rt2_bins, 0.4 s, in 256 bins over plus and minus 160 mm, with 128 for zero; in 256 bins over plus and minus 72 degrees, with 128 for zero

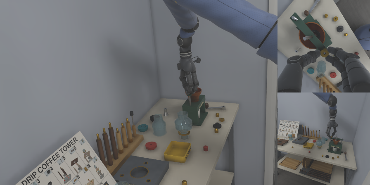R 423 -849 987, -1 0 -100, -42 91 0, 16, tips 0 -21 177, 15 20 178, -15 16 178. Base. Camera 506 687 1620, 11 -92 -37, -99 -6 -13

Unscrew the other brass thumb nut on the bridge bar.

0 128 129 128 129 128 206 253 128 128 128 128 127 128 128 128 128 128 128 128
